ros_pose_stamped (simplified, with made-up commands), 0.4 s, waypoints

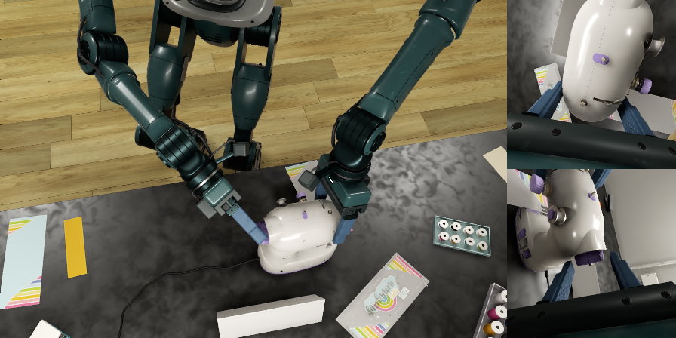R 561 284 160, 39 81 -44, 45 25 86, 57. L 492 410 147, 35 0 -94, -80 -52 -29, 80. Camera 836 327 897, -48 -10 -87, -26 96 4
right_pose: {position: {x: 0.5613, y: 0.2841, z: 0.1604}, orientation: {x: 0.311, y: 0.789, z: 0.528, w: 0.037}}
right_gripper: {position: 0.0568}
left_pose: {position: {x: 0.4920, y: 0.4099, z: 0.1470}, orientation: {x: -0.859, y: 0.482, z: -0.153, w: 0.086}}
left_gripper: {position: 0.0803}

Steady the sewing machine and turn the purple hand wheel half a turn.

right_pose: {position: {x: 0.5610, y: 0.2842, z: 0.1606}, orientation: {x: 0.362, y: 0.819, z: 0.445, w: -0.027}}
right_gripper: {position: 0.0168}
left_pose: {position: {x: 0.4915, y: 0.4100, z: 0.1469}, orientation: {x: -0.858, y: 0.482, z: -0.153, w: 0.085}}
left_gripper: {position: 0.0709}
